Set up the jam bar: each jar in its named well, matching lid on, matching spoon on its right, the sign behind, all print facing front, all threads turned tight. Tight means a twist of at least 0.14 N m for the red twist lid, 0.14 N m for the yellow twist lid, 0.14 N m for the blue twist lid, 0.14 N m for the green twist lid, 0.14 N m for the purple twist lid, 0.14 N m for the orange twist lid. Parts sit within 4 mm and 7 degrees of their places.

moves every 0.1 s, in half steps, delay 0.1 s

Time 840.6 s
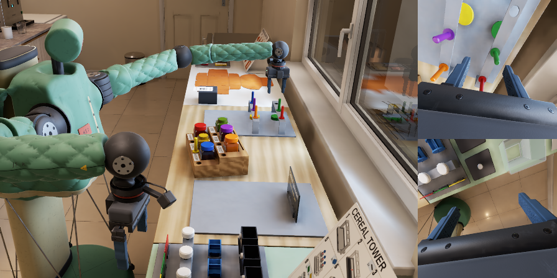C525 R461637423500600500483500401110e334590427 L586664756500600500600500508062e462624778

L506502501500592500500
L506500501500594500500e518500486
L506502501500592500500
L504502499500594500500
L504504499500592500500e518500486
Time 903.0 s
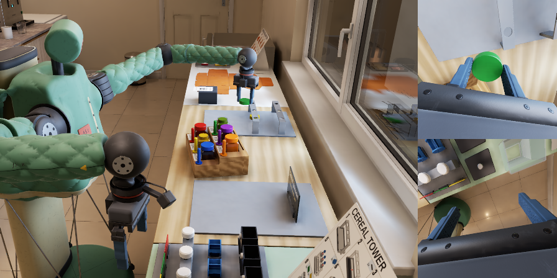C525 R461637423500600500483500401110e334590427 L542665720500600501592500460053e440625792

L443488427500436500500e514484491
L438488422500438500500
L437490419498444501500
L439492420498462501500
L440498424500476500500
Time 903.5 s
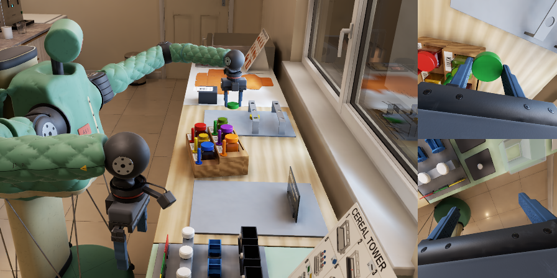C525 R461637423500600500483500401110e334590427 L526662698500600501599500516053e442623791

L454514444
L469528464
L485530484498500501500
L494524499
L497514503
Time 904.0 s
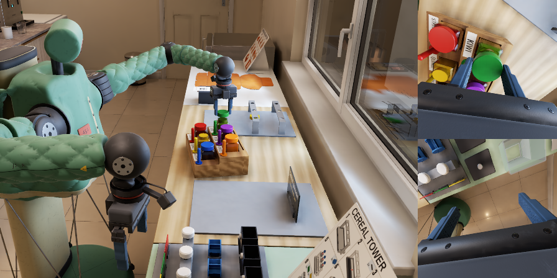C525 R461637422500600500483500401110e334590427 L516667684500600501596500527053e446623789

hold
hold
hold
hold
L499498504
L501498506
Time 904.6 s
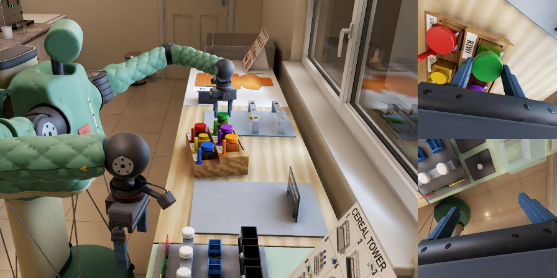C525 R461637422500600500483500401110e334590427 L516669685500600500596500527053e446624789

hold
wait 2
L498500501
L496502499
L496506501e505496497
L496508501e505496497
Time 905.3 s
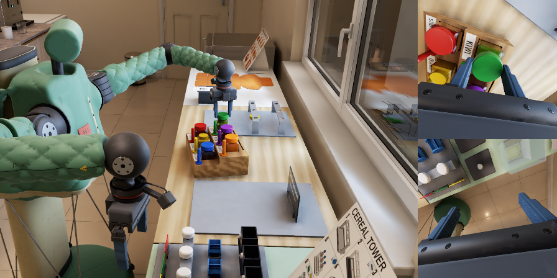C525 R461637423500600500483500401110e334590427 L516669685500600500596500527053e446624789

L498508501
L498510501
L498512501
L500498502
L498498501
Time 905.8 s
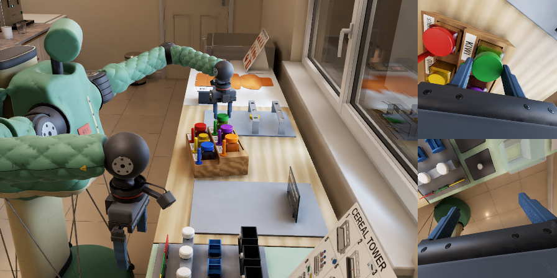C525 R461637422500600500483500401110e334590427 L516671685501600501596499527053e445623789

hold
hold
hold
hold
hold
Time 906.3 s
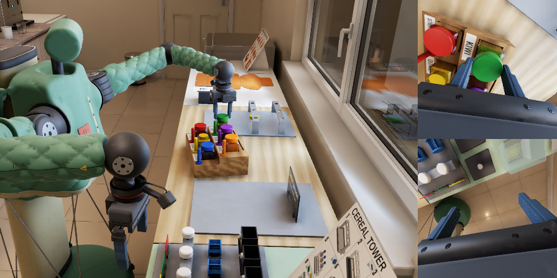C525 R461637423500600500483500401110e334590427 L516671685500600500596500527053e445624789

hold
L497500503
L497504503
L498508501
L498508501
L500506502
L499502504
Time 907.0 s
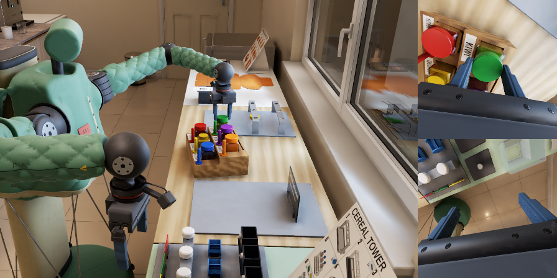C525 R461637423500600500483500401110e334590427 L516673685500600500596500527053e445624789

hold
hold
L500502502500526500500
L500502502500556500500
L500502502500584498500
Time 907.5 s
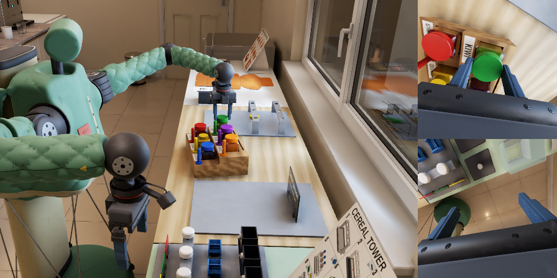C525 R461637423500600500483500401110e334590427 L516673685499600500599501514053e445624789

L500502502500600498500e505496497
L500502502500608500500
L500500502500610500500
L500500502500610500500
L498500501500608500500e504500499
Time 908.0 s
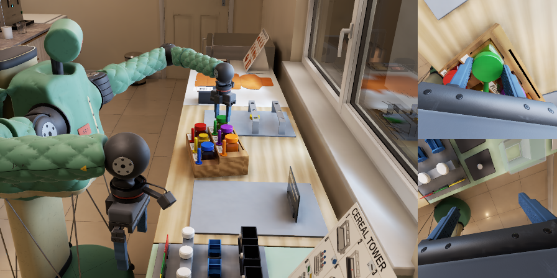C525 R461637422500600500483500401110e334590427 L516673685500600500569500428053e446625789

L498500501500610500500
L498500501500610500500
L497500503500606500500
L497500503500606500500e505498497
L498500501500608500500
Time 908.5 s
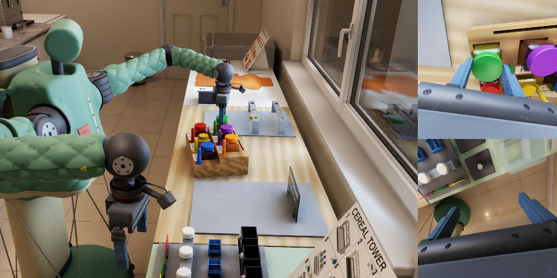C525 R461637422500600500483500401110e334590427 L516673685500600500473500404053e446626789

L498500501500606500500
L498500501500608500500
L497500503500608500500e508498494
L497500503500610500500
L497500503500606500500
